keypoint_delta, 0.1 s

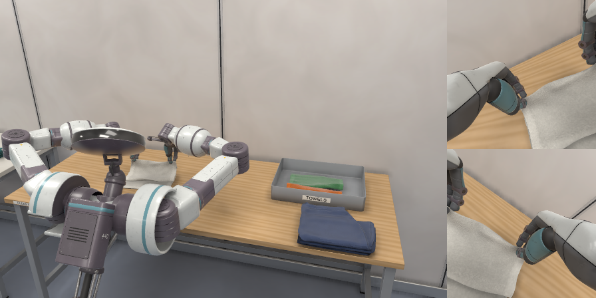R -307 902 1954, -6 99 10, 14 -9 99, 2, tips 22 48 152, 30 70 154, 6 70 153. L -519 901 1990, 9 99 9, -14 11 -98, 1, tips 23 -49 152, 30 -70 154, 6 -70 154. Base. Camera 1799, -1 40 92, 100 2 0

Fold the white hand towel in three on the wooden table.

R499494496502500507500500498t500509497i499493497m500497499 L499494497502500505501500496t500491497i500508497m500503498 B500500500
